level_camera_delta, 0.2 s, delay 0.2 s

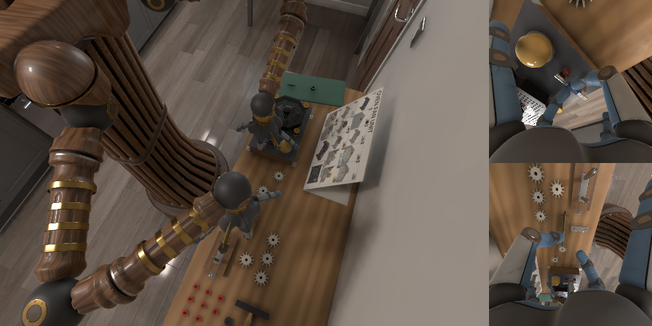R -34 802 168, 0 100 0, -49 0 87, 40, tips 0 -30 179, 144 0 159, 0 30 179, -146 0 157. L 79 965 547, 11 99 11, -36 14 -92, 8, tips 0 14 162, 132 0 169, 0 -14 162, -131 0 168. Base. Camera 1938, -2 91 41, 100 2 0

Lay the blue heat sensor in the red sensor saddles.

R500500500500500500499t500500500i502500498m500500500r500500500 L502508502501499501492t500498499i500500500m500502499r500500500 B500500500
